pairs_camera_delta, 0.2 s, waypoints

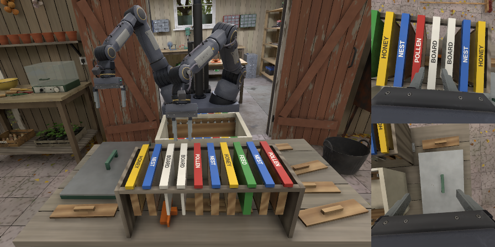R -339 -85 911, 5 98 18, -100 4 6, 110. L -11 51 723, 3 100 3, -100 3 5, 40. Base. Camera 639, -5 -90 -43

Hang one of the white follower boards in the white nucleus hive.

R: position x=+0 y=+0 z=+0 | L: position x=+0 y=+35 z=-28 rotation rx=-4.3 ry=+0.2 rz=+0.1 grip=-8 | base forward=+0 left=+0 turn_left=+0.0
